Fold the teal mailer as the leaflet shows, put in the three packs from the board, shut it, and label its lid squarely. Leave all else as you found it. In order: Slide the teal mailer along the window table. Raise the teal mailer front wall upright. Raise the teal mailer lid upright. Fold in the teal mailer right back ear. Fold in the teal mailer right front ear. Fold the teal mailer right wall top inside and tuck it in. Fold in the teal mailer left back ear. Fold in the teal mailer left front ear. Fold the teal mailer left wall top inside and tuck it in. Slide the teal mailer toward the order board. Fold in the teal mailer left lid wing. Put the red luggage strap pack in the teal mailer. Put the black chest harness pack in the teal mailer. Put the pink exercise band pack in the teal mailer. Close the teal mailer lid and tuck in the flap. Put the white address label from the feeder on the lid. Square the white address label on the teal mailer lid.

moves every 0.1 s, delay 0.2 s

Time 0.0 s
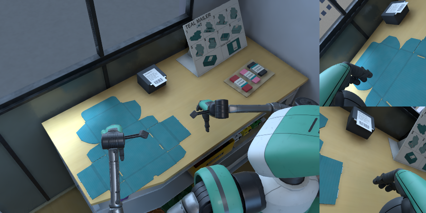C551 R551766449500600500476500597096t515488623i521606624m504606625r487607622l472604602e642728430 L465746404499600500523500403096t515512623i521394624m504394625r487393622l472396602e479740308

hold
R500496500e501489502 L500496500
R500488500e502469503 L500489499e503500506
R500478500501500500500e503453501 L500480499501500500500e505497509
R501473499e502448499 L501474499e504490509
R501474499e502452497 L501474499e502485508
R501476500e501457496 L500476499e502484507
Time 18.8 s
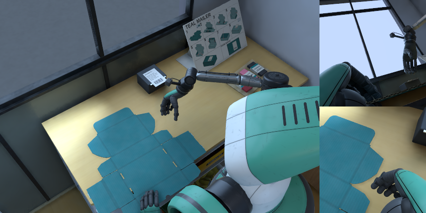C551 R514771459492576436443549566078t515500624i521593625m504593625r488594622l472594607e614713449 L499798376500529596518594471003t515462625i521446626m504441625r488438622l472441610e545754280

Li498518491
R500500500 Lt504471485m500511495r500503499
Lr500502500
hold
hold
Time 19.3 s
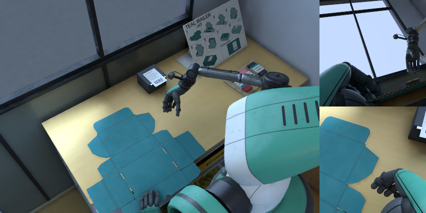C551 R516770462491573432444553564078t515500624i521593625m504593625r488594622l472594607e614713449 L499798376500529596518594472000t515459624i526448625m504443625r488441620l473443609e545754280

R500503501500499500500 L504501498
R500507503500498500500 L509501496500499499500
R500512505500497499500 L516502494500498500500e511495495
R500515506500497499500 L519504492501497501500t505471485i494517491m501511495r500503499l501502499
R500514505500497500500 L517507493504497503500
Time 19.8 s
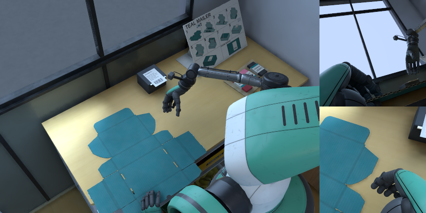C551 R516771463492573432444553563078t515500624i521593625m504593625r488594622l472594607e614713449 L500798376500528596518594472000t515459624i526448625m504443625r488441621l472443609e546754280

R501510504 L512510496508498505500
R500505502500499500500 L506514499510499508500
L502516501512500509500
L499516501512500509500t507472485l499500500
L498514502510500508500
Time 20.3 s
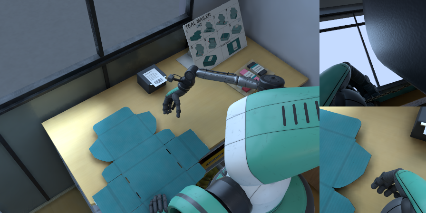C551 R517777465495573431441553561078t515500624i521593625m504593625r488594622l472594607e610716449 L507800373494519598513597482000t514459623i521447625m504443625r487442621l473444608e548755285

L498511502507500506500
L499508501504500504500
L499505501501500502500
Li499521490l501500500
hold
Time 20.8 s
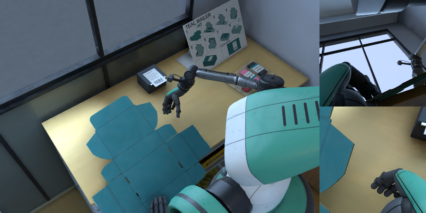C551 R516777465495573431441553561078t515500624i521593625m504593625r488594622l472594607e610716449 L507805374492497600499600503000t515458623i521445625m504443625r487443620l472444608e536761298

hold
R499500500 L499503499
R498500498 L498503497 B501498499
R496500495 L497502495 B502496498
R495501493500499500500 L497502492 B504494497
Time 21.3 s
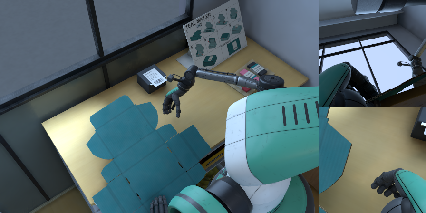C551 R516777465495573431441553561078t515500624i521593625m504593625r488594622l472594607e610716449 L507805374493496600498600504000t514458623i519445625m504443625r487443620l473444608e535761299

R494501491 L497502490498499499500 B505493496
R493500488500499500500 L496502488498498499500 B506492495
R491500486500499500500e497498501 L495502486 B507490494
R490500484500498500500 L494502484499498500500 B508489493
R490500483 L494502483 B508488492
